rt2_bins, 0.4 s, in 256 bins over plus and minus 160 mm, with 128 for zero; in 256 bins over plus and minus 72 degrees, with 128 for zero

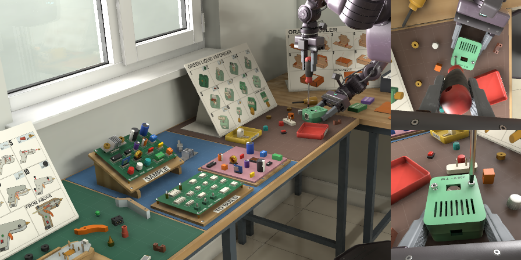R 454 -67 757, 20 87 -45, 97 -23 -1, 66. L 486 -48 950, -1 0 -100, -100 2 1, 33. Base. Camera -827 1508 1478, 75 -56 -36, -62 -78 -6

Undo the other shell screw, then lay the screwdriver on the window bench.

0 128 128 128 128 128 128 126 130 131 128 129 128 213 202 128 128 128
